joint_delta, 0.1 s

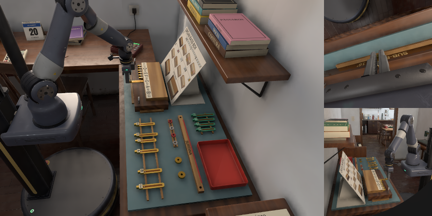R joints -37 41 91 0 48 37, 413 269 69, -1 -1 -100, -1 100 -1, 7. Torso joints 475. Base. Camera 444 -788 830, 12 72 -68, 99 -13 4

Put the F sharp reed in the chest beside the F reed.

R517520459498518484493 B500500500
